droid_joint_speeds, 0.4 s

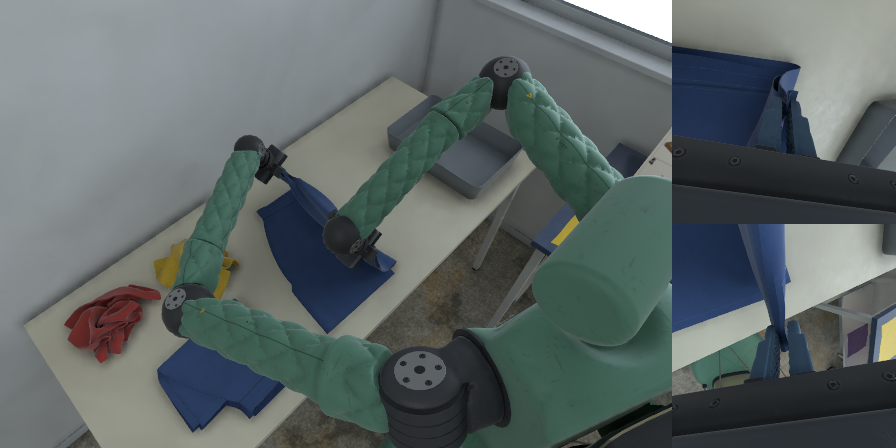R joints 101 2 -108 116 91 -99 89, 515 132 220, 20 -46 -87, 36 -79 50, 10. L joints 63 42 -67 80 86 -66 54, 945 246 121, 20 -45 -87, 36 -80 49, 7. Torso joints 723. Base. Camera -51 439 1219, 55 -21 -81, -36 -93 -1

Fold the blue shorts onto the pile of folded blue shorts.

[-0.03, -0.39, -0.18, -0.24, 0.04, 0.01, 0.14, 0.95, -0.17, 0.11, 0.11, 0.03, 0.14, 0.19, -0.21, 0.93, -0.001, 0.000, 0.000, 0.000]
